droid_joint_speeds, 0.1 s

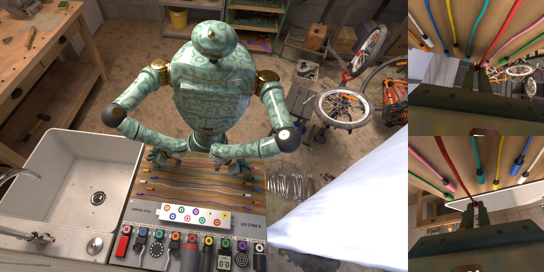R joints 106 23 -129 118 131 -130 53, 367 -264 53, -2 -75 -66, 100 -3 1, 11. L joints 105 16 -126 114 136 -130 57, 363 223 53, -3 74 -67, -100 -5 -1, 11. Torso joints 319. Base. Camera 823 40 997, -55 -5 -83, -13 99 3

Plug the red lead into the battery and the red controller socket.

[0.29, 0.50, 0.47, -0.02, 0.24, 0.15, -0.34, 1.00, 0.28, 0.57, 0.47, 0.05, 0.18, 0.16, -0.32, 1.00, -0.004, 0.000, 0.000, 0.00]
